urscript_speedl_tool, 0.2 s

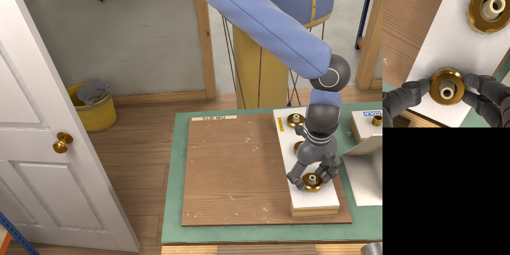R 233 904 639, 0 100 0, 92 0 39, 48, tips 0 -36 176, 15 34 177, -15 36 177. Base. Camera 1880, -9 71 70, 99 13 0

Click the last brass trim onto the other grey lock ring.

speedl(in_tool([-0.003, -0.002, -0.035, 0.00, 0.00, 0.00]), a=5)
rq_move(199)
set_thumb([0.000, -0.035, 0.020])
set_index([0.000, 0.031, 0.011])
set_middle([0.000, 0.031, 0.011])
set_base([0.000, 0.000, 0.00])
